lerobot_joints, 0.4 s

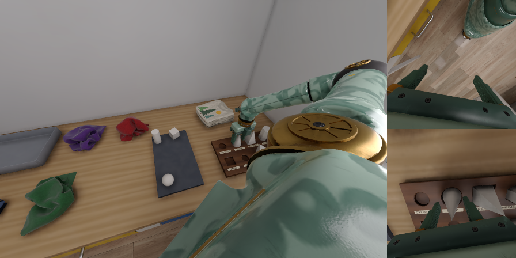R joints 75 103 -109 107 98 -58 46, 240 -557 53, 1 1 -100, -43 -90 -1, 54. L joints 87 94 -89 137 115 -101 -17, 296 379 194, -1 0 -100, -100 3 1, 110. Torso joints 341. Base. Head -49 46. Camera 118 -61 599, 46 -52 -72, -75 -66 0
{"right_j1.pos": 75.3, "right_j2.pos": 103.2, "right_j3.pos": -109.1, "right_j4.pos": 106.8, "right_j5.pos": 98.5, "right_j6.pos": -58.4, "right_j7.pos": 46.2, "right_grip.pos": 49, "left_j1.pos": 86.9, "left_j2.pos": 93.9, "left_j3.pos": -89.5, "left_j4.pos": 137.0, "left_j5.pos": 114.8, "left_j6.pos": -100.5, "left_j7.pos": -17.0, "left_grip.pos": 100, "t1.pos": 341.1, "forward.pos": 0.0, "left.pos": 0.0, "turn_left.pos": 0.0, "pan.pos": -48.7, "tilt.pos": 45.8}

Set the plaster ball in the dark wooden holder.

{"right_j1.pos": 75.4, "right_j2.pos": 104.9, "right_j3.pos": -106.8, "right_j4.pos": 108.4, "right_j5.pos": 99.8, "right_j6.pos": -61.4, "right_j7.pos": 46.7, "right_grip.pos": 49, "left_j1.pos": 86.9, "left_j2.pos": 94.0, "left_j3.pos": -89.5, "left_j4.pos": 137.1, "left_j5.pos": 114.8, "left_j6.pos": -100.5, "left_j7.pos": -17.1, "left_grip.pos": 100, "t1.pos": 341.1, "forward.pos": 0.1, "left.pos": 0.1, "turn_left.pos": 0.0, "pan.pos": -48.7, "tilt.pos": 45.8}
